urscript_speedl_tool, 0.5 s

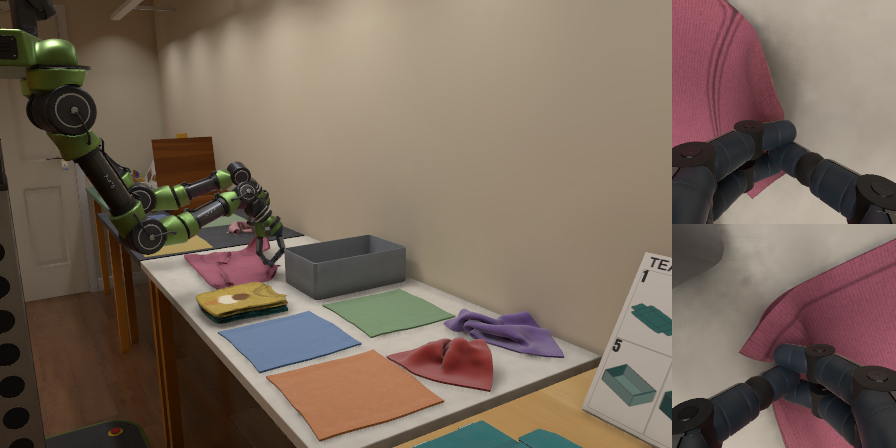R -219 493 1733, 4 100 -7, -98 3 -18, 0, tips 0 1 139, 12 2 143, -12 3 142. L -290 453 2021, 3 100 2, 77 -3 64, 0, tips 0 -1 139, 12 -1 143, -12 -6 145. Base. Camera 538, -1 21 98, 100 3 0

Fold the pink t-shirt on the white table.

speedl(in_tool([0.012, 0.029, -0.010, 0.20, -0.09, -0.03]), a=5) # right
rq_move(255) # right
set_thumb([0.000, 0.000, 0.000]) # right
set_index([0.000, 0.000, 0.000]) # right
set_middle([0.000, 0.000, 0.000]) # right
speedl(in_tool([0.017, -0.081, -0.056, -0.18, -0.03, 0.00]), a=5) # left
rq_move(255) # left
set_thumb([0.000, 0.000, 0.000]) # left
set_index([0.000, 0.000, 0.000]) # left
set_middle([0.000, 0.000, 0.000]) # left
set_base([0.000, 0.000, 0.000])
